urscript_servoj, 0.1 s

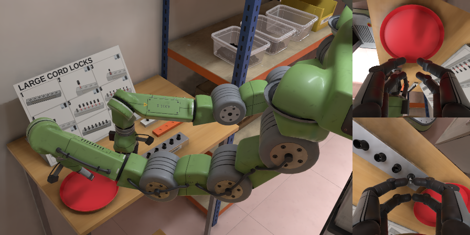R joints -37 53 5 38 140 118 61, 562 171 44, 0 0 -100, -45 89 0, 9, tips 18 -13 131, 18 12 130, -18 9 130, -18 -8 130. L joints 23 35 23 51 143 154 -74, 607 303 104, 3 -45 -89, 100 7 0, 21, tips 18 19 146, 18 -19 146, -18 -18 146, -18 19 147. Torso joints 675. Base. Camera -24 780 943, 42 -64 -64, -81 -58 4
servoj([-0.6541, 0.9299, 0.0785, 0.6653, 2.4460, 2.0591, 1.0674]) # right
rq_move(238) # right
set_thumb([0.018, -0.013, 0.131]) # right
set_index([0.018, 0.012, 0.130]) # right
set_middle([-0.018, 0.009, 0.130]) # right
set_ring([-0.018, -0.008, 0.130]) # right
servoj([0.3983, 0.6151, 0.4024, 0.8825, 2.4964, 2.6889, -1.2850]) # left
rq_move(212) # left
set_thumb([0.018, 0.019, 0.146]) # left
set_index([0.018, -0.019, 0.146]) # left
set_middle([-0.018, -0.018, 0.146]) # left
set_ring([-0.018, 0.019, 0.147]) # left
set_torso([0.675])
set_base([0.000, 0.000, 0.0000])

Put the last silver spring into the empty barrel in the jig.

servoj([-0.6548, 0.9258, 0.0869, 0.6698, 2.4388, 2.0719, 1.0607]) # right
rq_move(223) # right
set_thumb([0.018, -0.016, 0.131]) # right
set_index([0.018, 0.016, 0.130]) # right
set_middle([-0.018, 0.015, 0.130]) # right
set_ring([-0.018, -0.014, 0.130]) # right
rq_move(211) # left
set_middle([-0.018, -0.018, 0.147]) # left
set_base([0.000, 0.000, -0.0001])
